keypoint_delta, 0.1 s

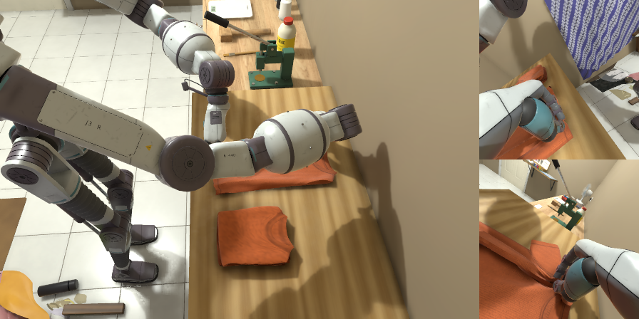R 240 901 751, 0 100 0, -8 0 100, 0, tips 23 50 152, 30 70 154, 5 69 153. L -80 902 715, 1 100 -1, -7 1 100, 0, tips 22 -52 151, 30 -71 153, 6 -68 153. Base. Camera 922, 0 80 60, 100 0 0

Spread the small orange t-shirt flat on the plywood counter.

R500500498501500500501500500t503525489i499484493m500493496 L500500498501500500501500500t503478490i499517493m500506497 B500500500
